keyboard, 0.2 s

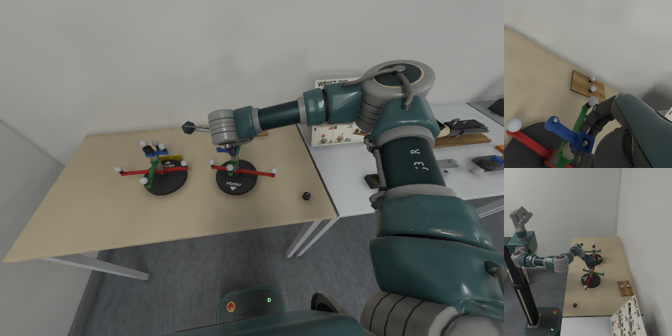R -68 450 436, -1 100 5, 11 -5 99, 20, tips 15 28 124, 24 64 125, 6 63 125, -10 43 56, -22 42 51. Base. Head -8 52. Camera 631, 0 79 61, 100 0 0

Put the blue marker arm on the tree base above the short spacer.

> f5 x15
